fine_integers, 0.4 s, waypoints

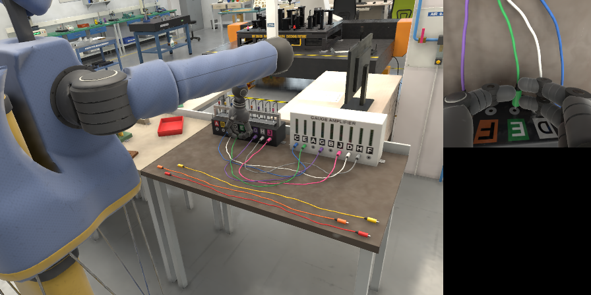R 889 -45 40, 4 15 -99, -7 99 15, 3, tips 0 -14 159, 15 10 160, -15 14 161. Base. Camera -346 -898 779, 70 55 -47, 57 -81 -10
88869,-4517,3977,-1048,30892,2310,322,0,-1371,15886,1517,1038,15988,-1517,1363,16067,0,0,0

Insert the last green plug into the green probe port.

90317,-4427,3898,-907,30985,2270,0,0,731,14394,1517,-569,14996,-1517,-640,14970,-3,-1,-1
